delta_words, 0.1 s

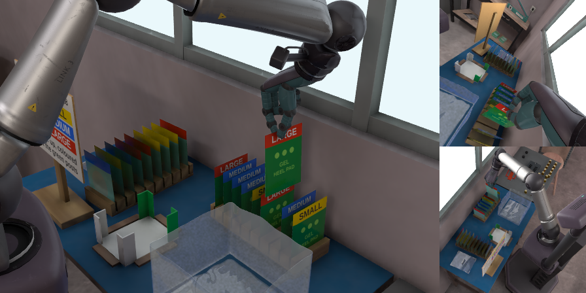R 111 437 870, 2 100 -7, -60 7 80, 0, tips 15 40 123, 16 55 124, 6 45 64, -10 42 57, -22 42 52. Base. Camera 707, 0 48 88, 100 -1 0

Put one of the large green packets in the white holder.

R left 41 up 18 away 14 tipnear 5 cw 11 tipleft 1t500504499i501496499m500500500r500500500l500499500
